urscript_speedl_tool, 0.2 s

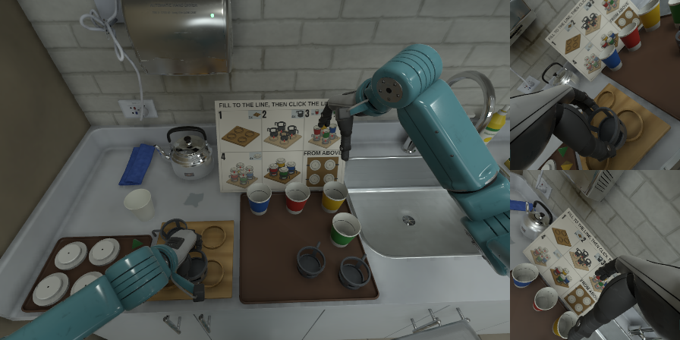R 179 366 441, 0 100 0, -21 0 98, 96, tips 15 -12 123, 21 106 124, 4 106 125. L -149 574 240, 1 100 0, -8 0 -100, 66, tips 15 -5 125, 24 -86 126, 6 -86 125. Base. Head -12 47. Camera 676, 0 73 68, 100 0 0

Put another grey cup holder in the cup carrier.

speedl(in_tool([0.000, 0.000, 0.000, 0.00, 0.00, 0.00]), a=5) # right
rq_move(0) # right
set_thumb([0.000, 0.000, 0.000]) # right
set_index([0.000, 0.000, 0.000]) # right
set_middle([0.000, 0.000, 0.000]) # right
speedl(in_tool([-0.141, -0.006, 0.002, -0.01, -0.01, -1.36]), a=5) # left
rq_move(119) # left
set_thumb([0.000, 0.000, 0.000]) # left
set_index([0.000, 0.000, 0.000]) # left
set_middle([0.000, 0.000, 0.000]) # left
set_base([0.000, 0.000, 0.00])
set_head([0.00, 0.00])
